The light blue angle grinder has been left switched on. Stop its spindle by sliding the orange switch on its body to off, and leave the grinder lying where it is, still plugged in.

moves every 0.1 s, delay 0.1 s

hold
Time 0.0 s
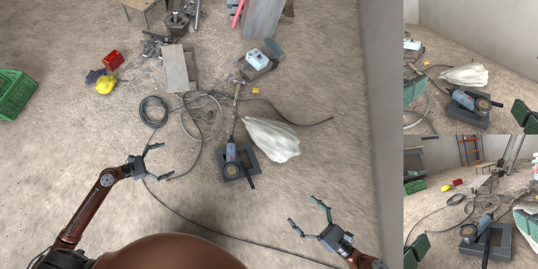C566 R611714255441525577578493562138e599673135 L460706310589525538539504408138e371679201

hold
hold
hold
hold
hold
L500500500
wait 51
L508502501500500502460
L519507503501500504460
L535515506501501508460
L548522509501501511500
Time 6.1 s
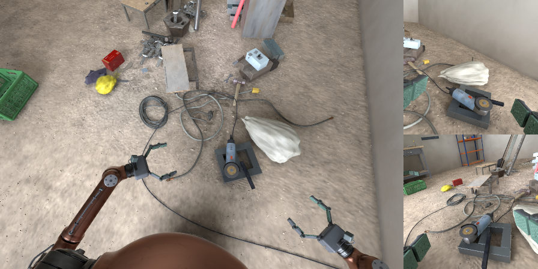C566 R611714255441525577578493562138e599673135 L465708311588528538538506408138e372681204

L555529510501501513500e536527524
L556532510502501514500e547531520
L555536508502501514460
L554538508502501515460
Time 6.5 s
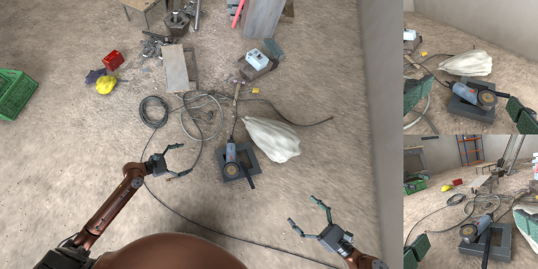C566 R611715255441525577578493562138e599673135 L484719315584541537534514407116e386690212

L553540508502501515460
L552541508502501515460
L550543508502501514460
L550544508501501514460
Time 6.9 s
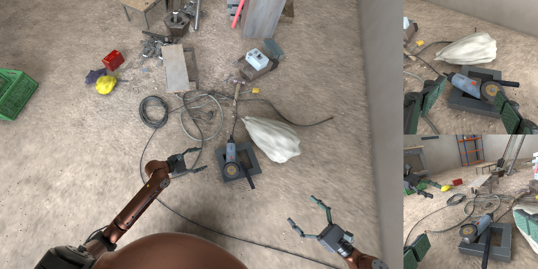C566 R611715255441525577578493562138e599673135 L503734318576553537530521407079e406698218

L548544509501502514460
L548545509501502515460e555507520
L546546510502501515460e554504521
L545546511502501514460
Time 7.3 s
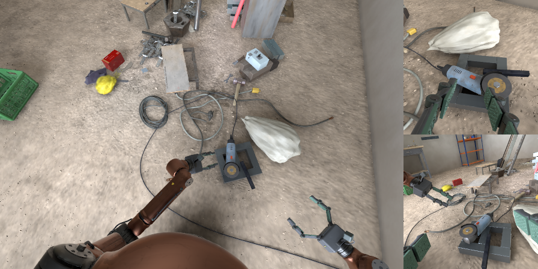C566 R611715255441525577578493562138e599673135 L520750321567565535523527407043e425701225

L541544513502501513460
L536541513502501512466
L527533511501501510500
L518524508501500507500
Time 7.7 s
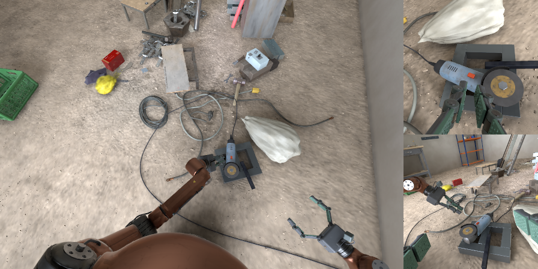C566 R611714255441525577578493562138e599672134 L533764325557574536517532407007e442700232

L509513505501500504500
hold
hold
hold
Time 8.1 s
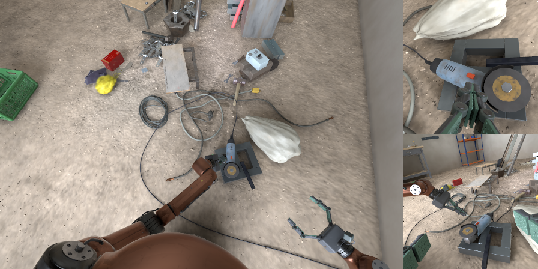C566 R611714255441525577578493562138e599672134 L535767327555575536516533407000e446699234

hold
hold
hold
hold
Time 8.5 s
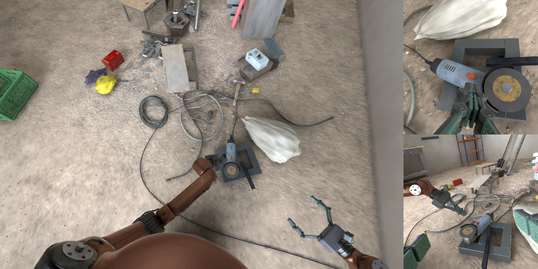C566 R611714255441524577578493562138e599673134 L535767327555575536516533407000e446699234

hold
hold
L501500501
L505505504
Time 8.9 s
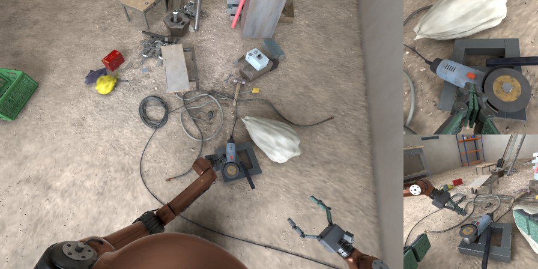C566 R611714255441524577578493562138e599673134 L535767327555575536516533407000e446699234

L512510508
L521518512
L528523516499500500500
L530527516
